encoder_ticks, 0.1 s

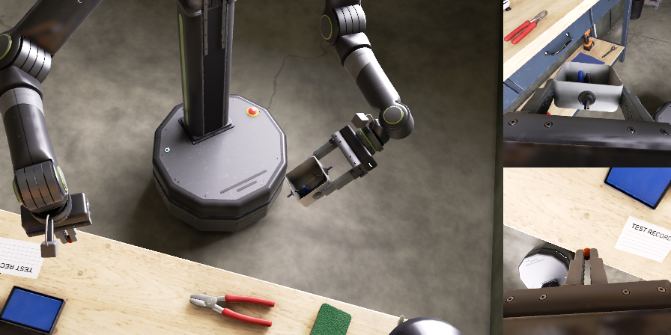R joints 13 61 78 60 -96 8, 445 -600 108, 0 -1 -100, -27 -96 0, 7. L joints 29 -8 64 55 -84 79, 544 -61 45, -4 -87 -50, -95 19 -25, 85. Torso joints 855. Camera 948 -561 1117, -40 30 -87, 51 86 7
2191,2746,2931,2726,959,2139,7,2377,1961,2777,2672,1089,2945,85,855

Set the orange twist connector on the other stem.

2193,2737,2953,2728,946,2095,0,2377,1961,2778,2673,1089,2945,75,855
